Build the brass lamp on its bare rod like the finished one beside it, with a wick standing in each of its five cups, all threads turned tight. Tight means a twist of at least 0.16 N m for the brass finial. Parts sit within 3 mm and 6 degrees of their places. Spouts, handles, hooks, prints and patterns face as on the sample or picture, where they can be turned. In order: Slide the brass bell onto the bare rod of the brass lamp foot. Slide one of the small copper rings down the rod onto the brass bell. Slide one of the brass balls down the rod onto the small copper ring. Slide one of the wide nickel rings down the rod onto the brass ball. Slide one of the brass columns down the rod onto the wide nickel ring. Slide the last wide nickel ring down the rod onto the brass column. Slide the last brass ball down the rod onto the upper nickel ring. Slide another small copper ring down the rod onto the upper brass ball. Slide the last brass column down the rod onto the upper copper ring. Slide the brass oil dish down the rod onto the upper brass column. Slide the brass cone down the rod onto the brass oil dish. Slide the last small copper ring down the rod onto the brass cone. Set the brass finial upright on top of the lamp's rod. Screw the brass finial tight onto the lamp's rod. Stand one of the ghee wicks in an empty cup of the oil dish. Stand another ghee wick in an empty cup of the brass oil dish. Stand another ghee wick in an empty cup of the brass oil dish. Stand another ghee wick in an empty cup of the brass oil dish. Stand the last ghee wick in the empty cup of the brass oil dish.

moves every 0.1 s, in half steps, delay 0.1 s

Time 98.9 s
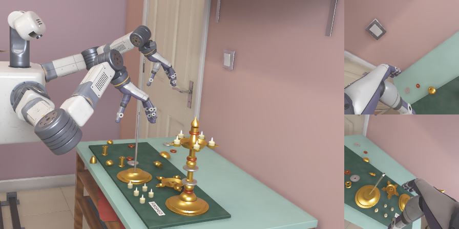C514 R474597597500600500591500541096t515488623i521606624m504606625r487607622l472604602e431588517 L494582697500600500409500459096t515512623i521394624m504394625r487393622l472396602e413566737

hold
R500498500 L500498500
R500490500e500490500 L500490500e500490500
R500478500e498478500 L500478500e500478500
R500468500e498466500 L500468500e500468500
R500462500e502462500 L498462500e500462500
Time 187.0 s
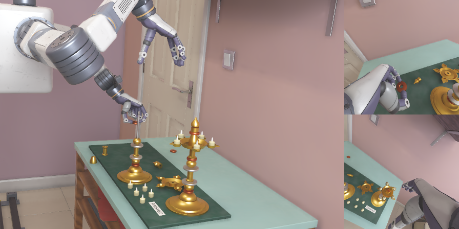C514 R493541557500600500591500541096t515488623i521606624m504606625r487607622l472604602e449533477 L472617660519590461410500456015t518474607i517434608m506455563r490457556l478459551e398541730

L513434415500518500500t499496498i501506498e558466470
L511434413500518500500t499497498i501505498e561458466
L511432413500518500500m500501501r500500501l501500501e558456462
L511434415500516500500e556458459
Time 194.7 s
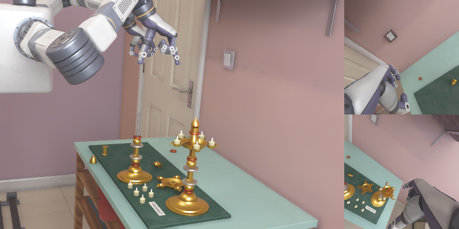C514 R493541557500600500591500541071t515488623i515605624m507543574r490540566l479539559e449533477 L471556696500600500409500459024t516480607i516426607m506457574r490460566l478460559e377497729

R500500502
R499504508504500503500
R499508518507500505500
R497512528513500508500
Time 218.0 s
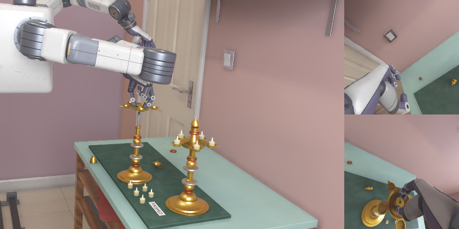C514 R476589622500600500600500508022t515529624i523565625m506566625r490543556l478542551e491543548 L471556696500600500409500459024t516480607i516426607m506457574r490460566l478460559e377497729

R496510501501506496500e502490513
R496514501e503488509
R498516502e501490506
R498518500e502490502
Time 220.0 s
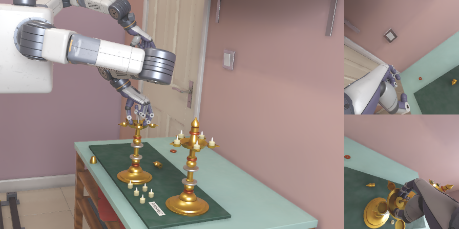C514 R475606623502600500600498505034t515522625i524571625m506572626r490540560l478540554e491545551 L471556696500600500409500459024t516480607i516426607m506457574r490460566l478460559e377497729

Rr500500502l500500502
Rr500500502
Rr500500502
Rr500500502l501500501
Rr500500502 Le505520509
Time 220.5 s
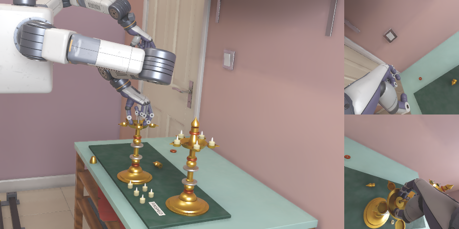C514 R475606623502600500600498505034t515522624i524571625m506572626r490540564l478540558e491545551 L471556696500600500409500459024t516480607i516426607m506457574r490460566l478460559e377497729

Rr500500502 Le509544518
Rl500499501 Le511556520
Le511556516
Le512556514
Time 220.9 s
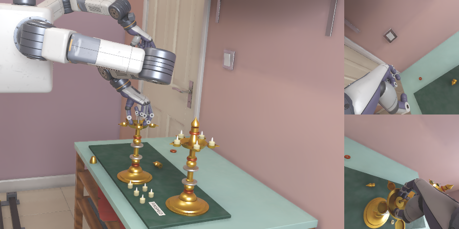C514 R475606623502600500600498505034t515522624i524571625m506572626r490540566l479539559e491544551 L471556696500600500409500459024t516480607i516426607m506457574r490460566l478460559e378505732

Le512556512
Le513552508
Le515556507
Le515556505
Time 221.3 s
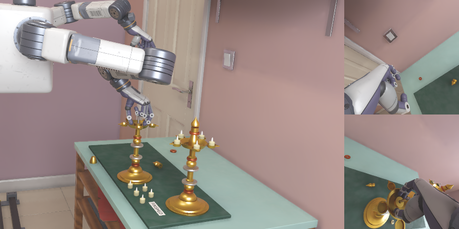C514 R475606623502600500600498505034t515522624i524571625m506572626r490540566l479539560e491544551 L471556696500600500409500459024t516480607i516426607m506457574r490460566l478460559e381516735

Le516554503
Le518554499
Le521552496
Re500502498 Le521554496
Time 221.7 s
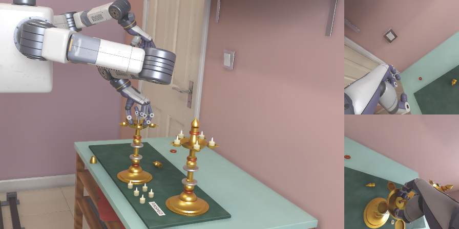C514 R475606623502600500600498505034t515522624i524571625m506572626r490540566l479539560e491544551 L471556696500600500409500459024t516480607i516426607m506457574r490460566l478460559e384528735

Le526568490
Le522558490
Le514532492
hold
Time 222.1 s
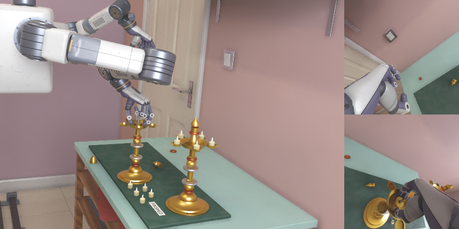C514 R475606623502600500600498505034t515522624i524571625m506572626r490540566l479539560e491545551 L471556696500600500409500459024t516480607i516426607m506457574r490460566l478460559e388540734

hold
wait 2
Li500499501
Lt501503505i500495508m499500507
Lt502511514i501484516m499495525
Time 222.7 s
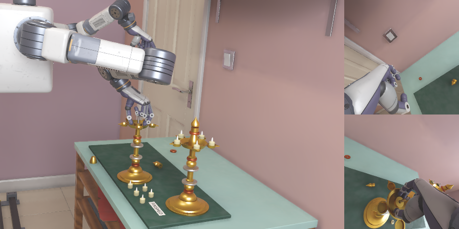C514 R475606623501600500600499505034t515522624i524571625m506572626r490540566l479539560e491544551 L471556696500600500409500459024t516480607i516425608m506457574r490460566l478460559e389541734

Lt501523517i503475516m499470545
Lt498527511i506478509m498448542
Lt499520503m500449525
Lt498509499i505494499m503462507
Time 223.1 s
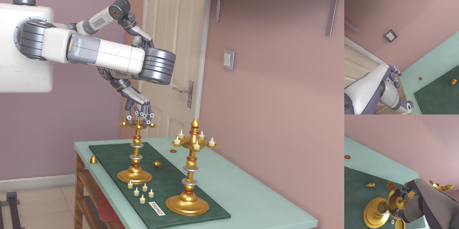C514 R475606623502600500600498505034t515522624i524571625m506572626r490540566l479539560e491544551 L471556696500600500409500459071t517502624i519400626m503432618r490460566l478460559e389541734

Lt499504499
hold
hold
R500486500 L494510497t500489502i500508501m500508500
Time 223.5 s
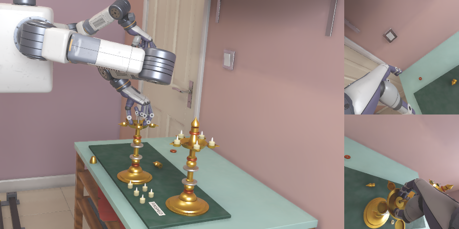C514 R475606623502600500600498505034t515522624i524571625m506572626r490540566l479539560e491544551 L471556696500600500409500459096t515512623i524396625m506395626r490460566l478460559e389541734

R500470500 L485526491500502500500t500489502i500512501m500511500
R500450500e504464499 L473548483500510500500t500486501i500510500m500511500
R500438498e504438503 L461564477500518500500t500490500m501511500
R500442488e502442490 L456572474500526500500t500492500i500506499m501512500
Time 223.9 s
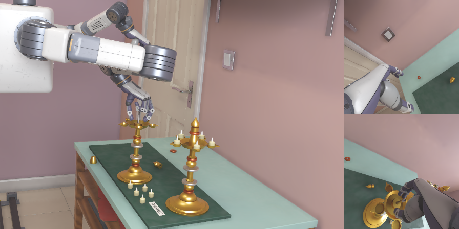C514 R476600623501600500600499505034t515522624i524571625m506572626r490540566l479539560e492541551 L468561694500600500408500462080t515501625i524408627m506404625r490460566l478460559e385544734

R502456476e501474472 L454574472500534500500t500491500i500510500m500512500
R508484455500502500500 L456572472500538500500t500491500i500511500m500512500
R514510433 L458570472500538502500t500492500i500510500m500512500
R517530414500502500500 L458570472500538502500t500492500i500510500m500505500
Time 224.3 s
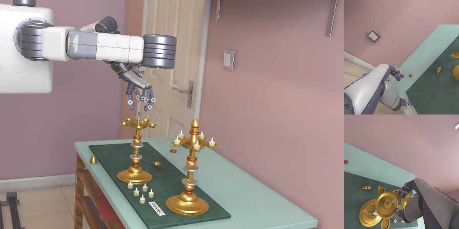C514 R476591618502600500600498504034t515522624i524571625m506572626r490540566l479539560e492534545 L458577688500600500401501485057t515489625i524417626m506419626r490460566l478460559e372550736

R518538402500504502500 L458572472500538500500t500492500i500505500m500505500
R516542397500504502500e463514380 L456574472500538500500t500498500i500505500
R516542397500504500500e452504382 L456572472498538500500t500500499m500501499
R518540400500504500500 L456572474498538500500t500495499i500505499m500503499r500500499l501500499
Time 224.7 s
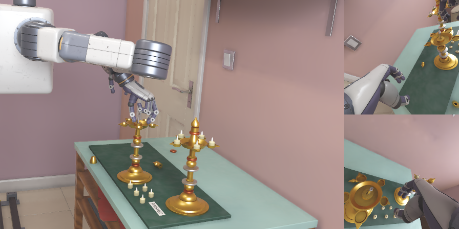C514 R481600595501600500600499502034t515522624i524571625m506572626r490540566l479539560e484537515 L448594681500600501401500516040t515481625i524426626m506427626r490460566l478460559e358552736

R520542400500506500500 L456572474500538500500t500497500i500501500m500501500r500500501l501500500
R518542398500506500500 L456572474500538500500t500498500
R519542396500506500500 L458572474500538500500m500499500r500500501
R518540398500504500500 L458572474500538500500m500499500
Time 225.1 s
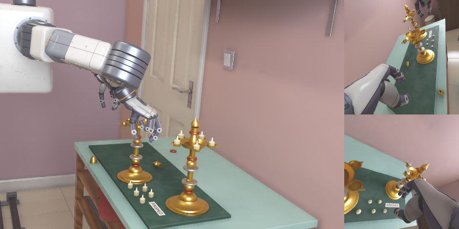C514 R484607576501600500600499498034t515522624i524571625m506572626r490540566l479539560e472538496 L440608676500600500409500541036t515479625i524428626m506428625r490460566l479461559e352553736

R520540400500504500500 L458572474500538500500
R526540401500506500500 L456572474500538502500
R530540400500506500500 L456574474500538502500
R534538402500504500500 L458574474500536500500e507514497
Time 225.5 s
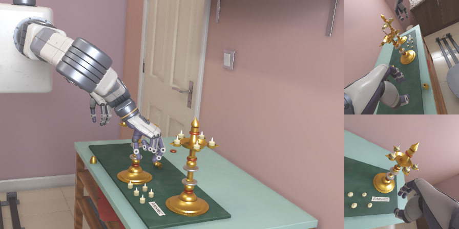C514 R489616554500600500600500495034t515522624i524571625m506572626r490540566l479539560e451537478 L431624670500600500424500565037t515479624i524428626m506427625r490460566l479460559e350556735

R538536401500504500500 L456576472500534500500
R542536404500506500500 L462572473500526500500
R545534406e466494486 L472566477500516500500
R546532413500504500500e475500492 L489554484
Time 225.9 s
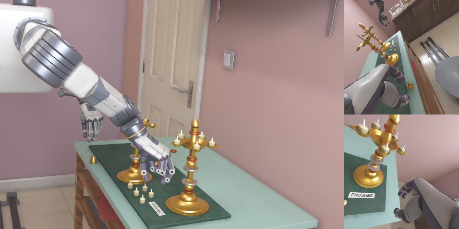C514 R497624533500600500600500492034t515522624i524571625m506572626r490540566l479539560e438534471 L422640664500600500441500581037t515479624i524428626m506427625r490460566l479460559e351561733

R544528423e487502496 L504538491e505522495
R534518445 L507522495e509512494
R522510467 L506510499
R509506485
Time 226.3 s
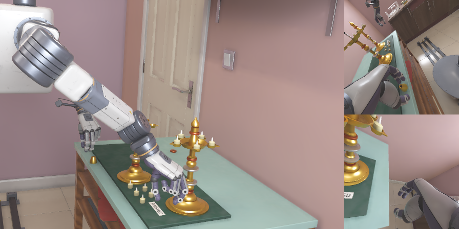C514 R506630517500600500599500490034t515522624i524571625m506572626r490540566l479539560e434534470 L421648662500600500444500583037t515479624i524428626m506427625r490460566l479460559e353566732

hold
hold
hold
L511504498
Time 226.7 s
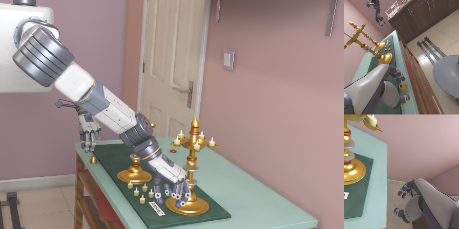C514 R508631515500600500599500490034t515522624i524571625m506572626r490540566l479539560e434534470 L421649662500600500444500583037t515479624i524428626m506427625r490460566l479460559e354566732

L523510496
L536518492
L542526491
L532532493
